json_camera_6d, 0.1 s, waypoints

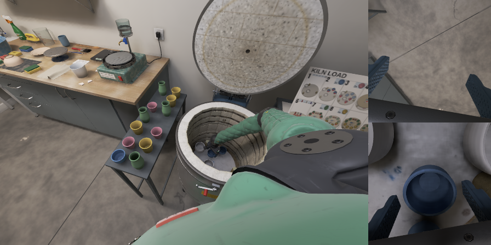R 251 270 1292, -1 64 77, -56 -64 52, 88. L -865 106 187, 0 64 77, -87 38 -32, 110. Base. Head -30 50. Camera 1267, 0 -64 -77
{"right": {"position": [0.251, 0.270, 1.292], "rotation": [-0.827, 0.429, -0.364, -0.563, -0.639, 0.524], "gripper": 0.088}, "left": {"position": [-0.865, 0.106, 0.187], "rotation": [0.501, 0.666, -0.553, -0.865, 0.384, -0.322], "gripper": 0.110}, "base": [0.000, 0.000, 0.000], "head": [-0.524, 0.873]}

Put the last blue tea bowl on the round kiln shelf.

{"right": {"position": [0.251, 0.238, 1.253], "rotation": [-0.827, 0.431, -0.362, -0.563, -0.636, 0.528], "gripper": 0.088}, "left": {"position": [-0.865, 0.106, 0.186], "rotation": [0.501, 0.666, -0.552, -0.866, 0.383, -0.323], "gripper": 0.110}, "base": [0.000, 0.000, -0.001], "head": [-0.513, 0.871]}
